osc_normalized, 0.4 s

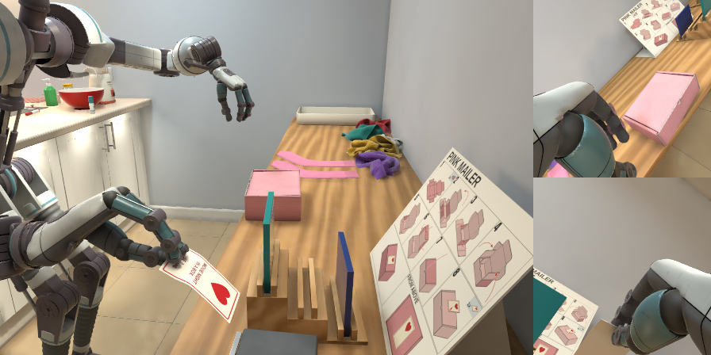R 727 -643 210, 88 0 -47, 47 0 88, 0, tips 22 50 154, 30 66 156, 6 69 154. L 608 247 239, 7 -4 -100, -90 42 -8, 29, tips 21 -33 153, 30 -83 154, 5 -83 154. Base. Camera 934 -1098 476, -15 94 -32, 99 16 -1

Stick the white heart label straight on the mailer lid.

[-0.218, 0.271, -0.002, 0.008, 0.013, 0.000, 1.00, 0.000, 0.000, 0.000, 0.000, 0.000, 0.000, 0.000, 0.000, 0.000, 0.000, 0.000, 0.000, 0.000, 0.000, 0.000, 0.47, 0.000, 0.000, 0.000, 0.000, -0.006, 0.000, 0.000, 0.000, 0.000, 0.000, 0.000, 0.000]
